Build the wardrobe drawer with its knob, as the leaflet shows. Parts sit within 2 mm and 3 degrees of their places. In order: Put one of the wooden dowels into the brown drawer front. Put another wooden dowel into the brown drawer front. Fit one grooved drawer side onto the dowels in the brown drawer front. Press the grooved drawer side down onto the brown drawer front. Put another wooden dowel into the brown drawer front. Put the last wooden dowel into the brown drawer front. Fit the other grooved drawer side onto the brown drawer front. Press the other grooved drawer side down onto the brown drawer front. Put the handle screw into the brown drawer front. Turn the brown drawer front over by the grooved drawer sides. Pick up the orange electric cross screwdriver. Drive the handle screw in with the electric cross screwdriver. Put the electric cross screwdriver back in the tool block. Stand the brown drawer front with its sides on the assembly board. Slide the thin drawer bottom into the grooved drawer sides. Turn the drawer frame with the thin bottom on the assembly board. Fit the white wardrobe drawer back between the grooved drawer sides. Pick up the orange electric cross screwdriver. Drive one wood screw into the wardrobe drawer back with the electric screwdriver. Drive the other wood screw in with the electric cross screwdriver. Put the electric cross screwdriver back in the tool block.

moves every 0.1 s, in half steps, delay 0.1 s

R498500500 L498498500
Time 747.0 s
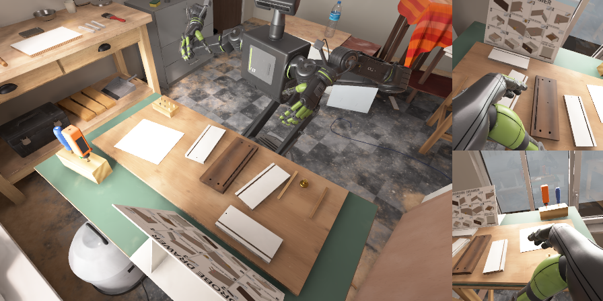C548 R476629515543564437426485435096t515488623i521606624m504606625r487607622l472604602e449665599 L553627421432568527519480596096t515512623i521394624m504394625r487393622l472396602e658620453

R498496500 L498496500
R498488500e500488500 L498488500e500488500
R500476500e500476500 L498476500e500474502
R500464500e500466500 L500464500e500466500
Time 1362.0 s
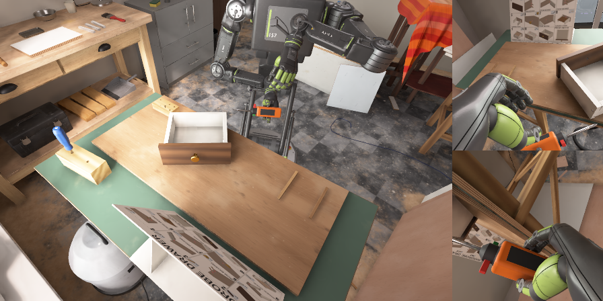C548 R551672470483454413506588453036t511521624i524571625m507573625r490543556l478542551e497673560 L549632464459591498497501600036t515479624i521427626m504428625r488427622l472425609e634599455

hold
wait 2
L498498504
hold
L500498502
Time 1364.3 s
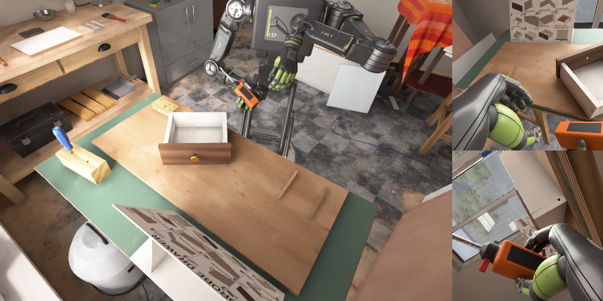C548 R524653476493420440431547445036t512521624i524571625m506572625r490543556l478542551e489670559 L548632465459591498497501600036t515479624i521427626m504428625r488427622l472425609e634599455

R476472518490520530500
R480472518490520530500
R486474518490518530500
R490476516490518532500
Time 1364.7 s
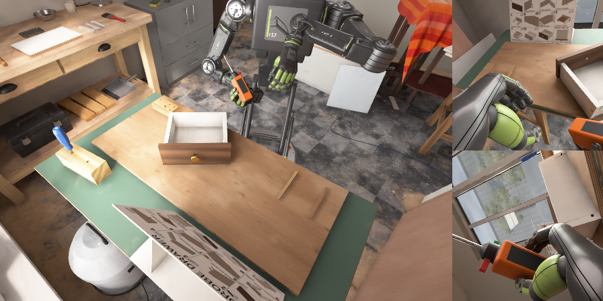C548 R520648479503416446417528452036t512521624i524571625m506572625r490543556l478542551e486668560 L548632465459591498497501600036t515479624i521427626m504428625r488427622l472425609e634599455

R490476516492518532500
R492476518492518532500
R494476518492518532500
R496478516492518532500
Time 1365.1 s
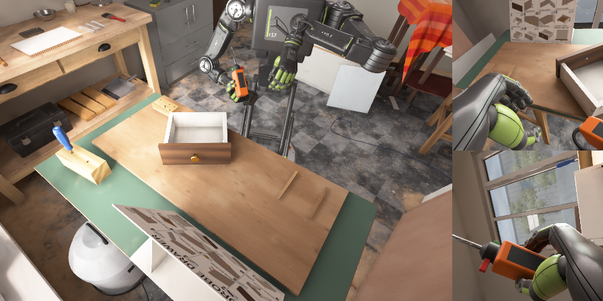C548 R518643483519415450406500465036t512521624i524571625m506572625r490543556l478542551e482666560 L548632465459591498497501600036t515479624i521427626m504428625r488427622l472425609e634599455

R498480514492518532500t505538486e478488494
R500482512492516532500
R502484510494516532500
R502484508494518534500
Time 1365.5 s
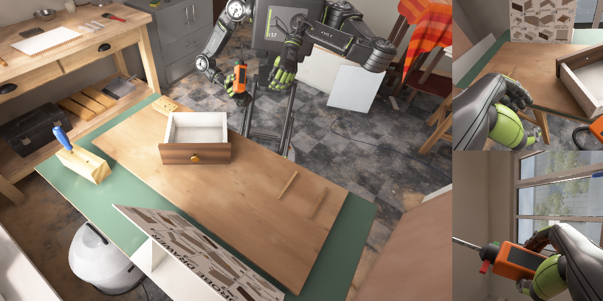C548 R519639486533419452406474479035t510521624i524571625m506572625r490543556l478542551e477664560 L548632465459591498497501600036t515479624i521427626m504428625r488427622l472425609e634599455

R504484506494516534500
R504486504494516532500
R502488502494518532500
R502488500494516534500
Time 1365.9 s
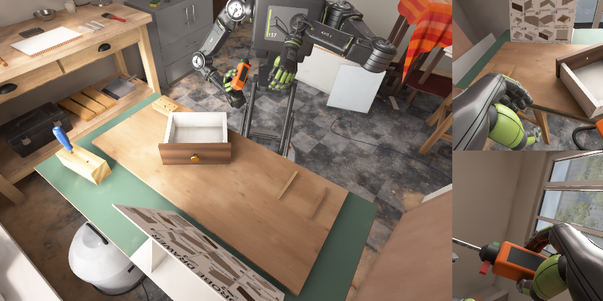C548 R519637486545426450412453491035t510521624i524571625m506572625r490543556l478542551e473661560 L548632465459591498497501600036t515479624i521427626m504428625r488427622l472425609e634599455

R504488500496516534500t508538486
R502490498496518532500
R500492496496516530500
R500494498496508520500
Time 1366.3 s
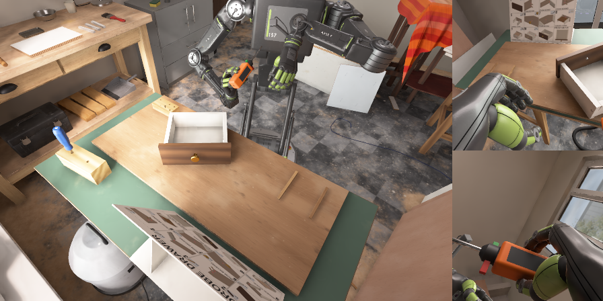C548 R520636486556437446427432503036t511521624i524571625m506572625r490543556l478542551e468658560 L548632465459591498497501600036t515479624i521427626m504428625r488427622l472425609e634599455

R502494500498502506500
hold
hold
R500496498498508514500
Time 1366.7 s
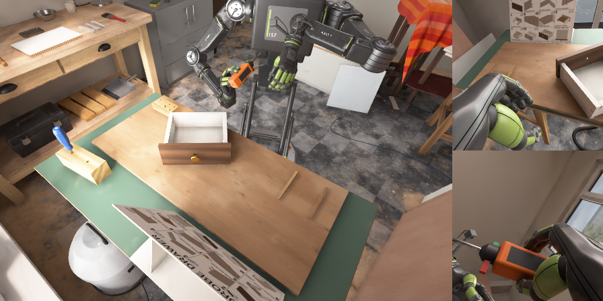C548 R520636485558439445431428506036t511521624i524570625m506572625r490543556l478542551e466656560 L548632465459591498497501600036t515479624i521427626m504428625r488427622l472425609e634599455

R496494494498514528500
R494492492496516534500
R492492492496518534500e468468500
R490492492496518534500
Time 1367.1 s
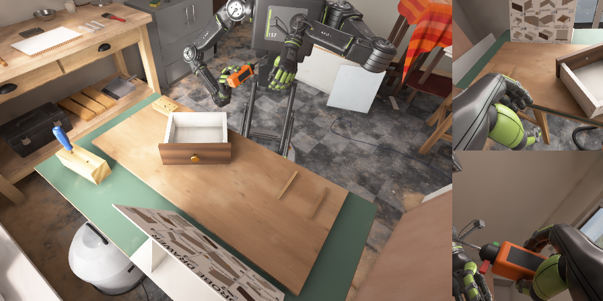C548 R519636483563451440448416514036t511521624i524570625m506572625r490543556l478542551e462652561 L548632465459591498497501600036t515479624i521427626m504428625r488427622l472425609e634599455

R488492492496518532500
R486492492496516532500
R484492492496516534500
R480492492496518534500
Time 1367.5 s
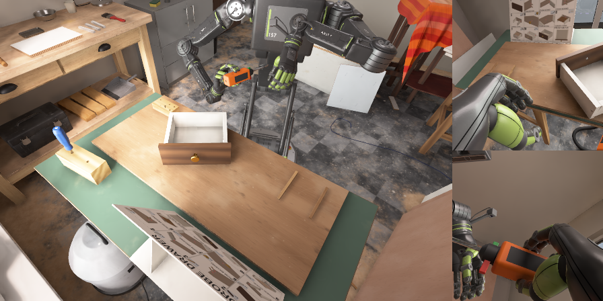C548 R516635481566465433473406522036t511521624i524570625m507572625r490543556l478542551e456645562 L548632465459591498497501600036t515479624i521427626m504428625r488427622l472425609e634599455

R480492494496516534500
R478492496496516534500
R478492496496516534500
R478492498494514534500
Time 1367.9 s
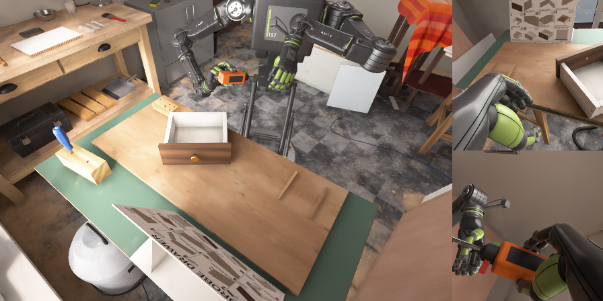C548 R510635479564480426502404527036t511520624i524570625m507572625r490543556l478542551e450636565 L548632465459591498497501600036t515479624i521427626m504428625r488427622l472425609e634599455

R476490500494514534500
R474490500496514534500
R474490500496512534500
R476490500494512534500
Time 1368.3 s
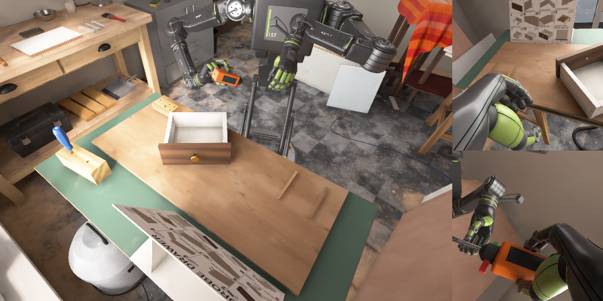C548 R504634478559494420530409529036t512520624i524570625m507572625r490543556l478542551e444624568 L548632465459591498497501600036t515479624i521427626m504428625r488427622l472425609e634599455

R476490500494512536500
R476490502494510536500
R476486504494510536500
R476486502494508536500
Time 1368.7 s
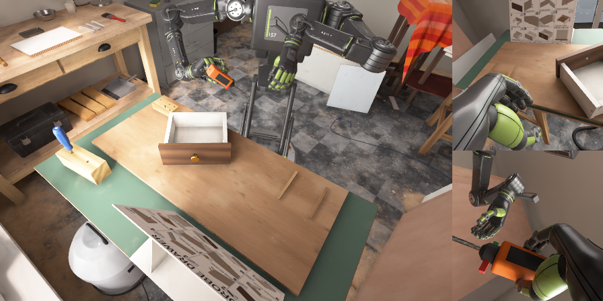C548 R498633478551506414559424529036t512520624i524570625m507572625r490543556l478542551e440608571 L548632465459591498497501600036t515479624i521427626m504428625r488427622l472425609e634599455

R476486502494508536500
R478486502494508536500
R478484502494506536500
R478482500494506536500
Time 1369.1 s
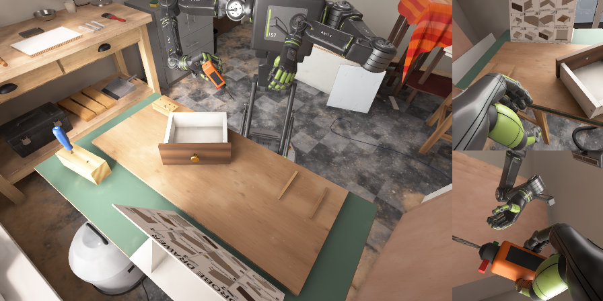C548 R492631478544514411576442529036t512520624i524571625m507572625r490543556l478542551e440597573 L548632465459591498497501600036t515479624i521427626m504428625r488427622l472425609e634599455

R478480498494504536500
R478478496492502536500
R478476494492502536500
R480476494492500536500
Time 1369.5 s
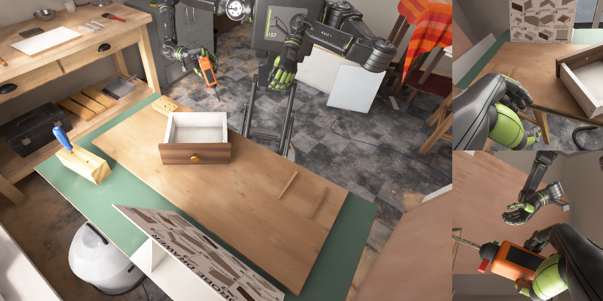C548 R487628476537520409590467529036t513520624i524571625m507572625r490543556l478542551e441585575 L548632465459591498497501600036t515479624i521427626m504428625r488427622l472425609e634599455

R482476494492500534500
R486482496494500524500
R492488498496500516500
R496492500
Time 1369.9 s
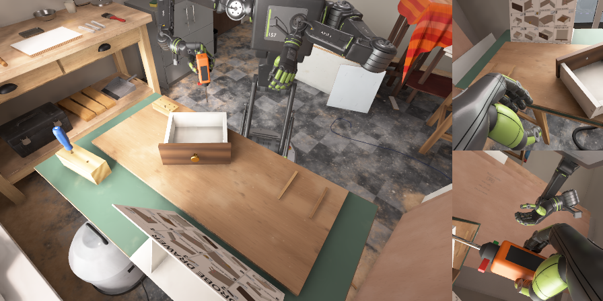C548 R483624475532523408595489530036t513520624i524571625m507572625r490543556l478542551e442578576 L548632465459591498497501600036t515479624i521427626m504428625r488427622l472425609e634599455

hold
hold
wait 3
R506496502t504539486
hold
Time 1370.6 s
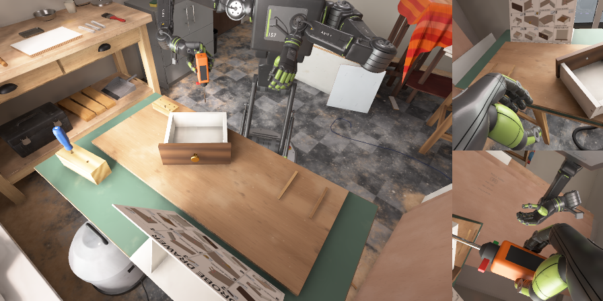C548 R482624475531523408595491530036t513520624i524571625m507572625r490543556l478542551e443577576 L548632465459591498497501600036t515479624i521427626m504428625r488427622l472425609e634599455

hold
hold
Re498512506
Re498522512
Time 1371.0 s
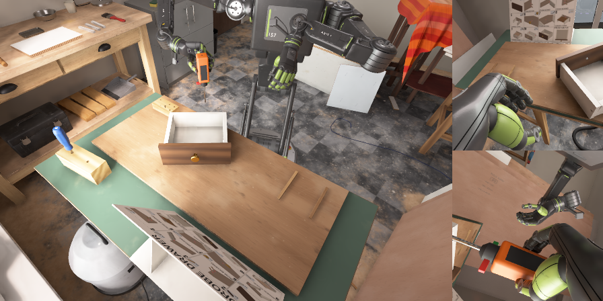C548 R482624475531523408595491530036t512521624i524571625m507572625r490543556l478542551e443577576 L548632465459591498497501600036t515479624i521427626m504428625r488427622l472425609e634599455

R502498502e498526514
Re498528514
Re498526512
Re498524510
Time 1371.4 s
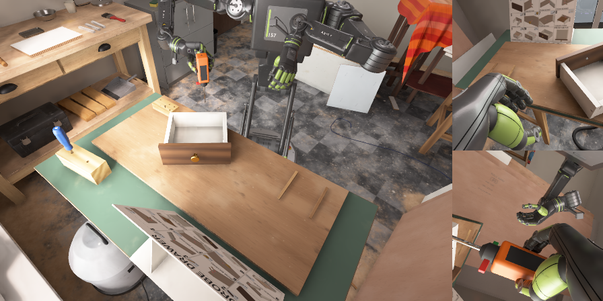C548 R482624475531523408595491530036t512521624i524571625m507572625r490543556l478542551e442582579 L548632465459591498497501600036t515479624i521427626m504428625r488427622l472425609e634599455

Re500520510
Re500520510
Re500520510
hold
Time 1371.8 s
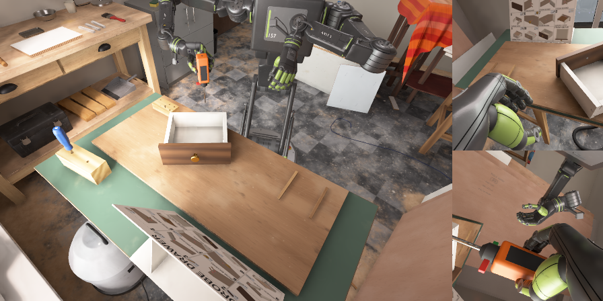C548 R482623475531523408595491530036t512521624i524571625m507572625r490543556l478542551e442588581 L548632465459591498497501600036t515479624i521427626m504428625r488427622l472425609e634599455

Re498518506
hold
Re498516504
hold
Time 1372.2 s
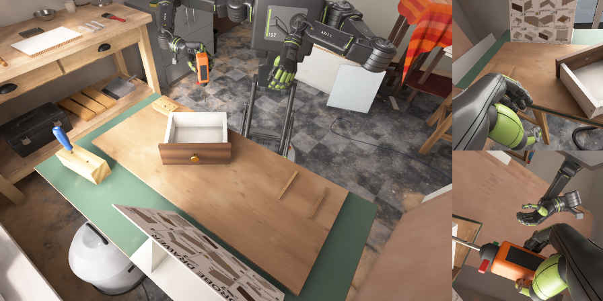C548 R482624475532523408595491530036t512521624i524571625m507572625r490543556l478542551e442590582 L548632465459591498497501600036t515479624i521427626m504428625r488427622l472425609e634599455

R502494502500502502500e500514506
Re500516506
R504496502500500500500
hold
